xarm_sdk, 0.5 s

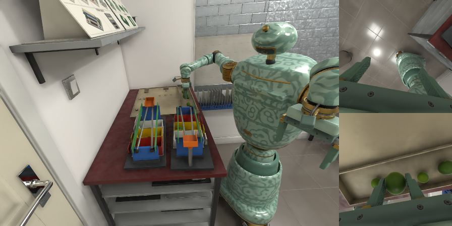R 260 -524 65, 1 0 -100, -41 -91 0, 44. L 383 331 250, 1 0 -100, 0 -100 0, 110. Base. Camera 848 488 592, -35 -79 -50, -90 43 -6
right.set_servo_cartesian([259.8, -524.3, 64.9, -180.0, -0.4, -24.4])
right.set_gripper_position(340)
left.set_servo_cartesian([383.2, 331.0, 249.8, 179.9, -0.5, 0.0])
left.set_gripper_position(850)
base.move(0.0, 0.0, 0.0)

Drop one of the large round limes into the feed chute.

right.set_servo_cartesian([319.3, -416.3, 130.7, -178.0, 0.0, -25.1])
right.set_gripper_position(320)
left.set_servo_cartesian([383.7, 331.3, 249.5, 179.9, -0.5, 0.0])
base.move(0.1, 0.0, 0.0)
